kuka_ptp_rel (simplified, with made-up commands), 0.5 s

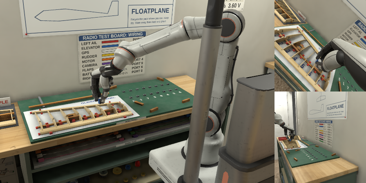R joints -36 -9 127 -36 31 34, 486 281 104, 5 3 -100, 96 27 5, 9, tips 22 51 177, 33 81 178, 9 81 178, -14 59 84, -31 57 76. Torso joints 427. Camera -654 720 669, 80 -45 -40, -47 -88 4

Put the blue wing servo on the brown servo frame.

PTP_REL {A1 -12.78, A2 15.94, A3 -16.10, A4 -19.39, A5 15.95, A6 27.18}
GRIP(0.0)
